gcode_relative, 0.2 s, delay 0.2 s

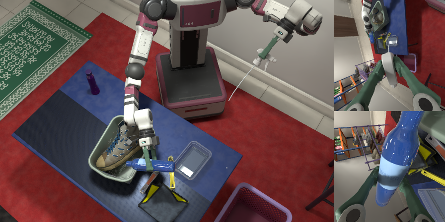R 709 -311 190, 91 2 -41, -39 40 -83, 40. L 419 191 464, 36 -61 -71, -60 43 -68, 19. Camera 1237 -305 1570, -49 6 -87, 16 99 -2

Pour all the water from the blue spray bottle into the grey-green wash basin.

T1 G91 G1 X1.7 Y-1.9 Z0.8 A1.8 B0.1 C-1.0 S32.6
T2 G91 G1 X0.0 Y0.0 Z0.0 A0.0 B0.0 C0.0 S0.5
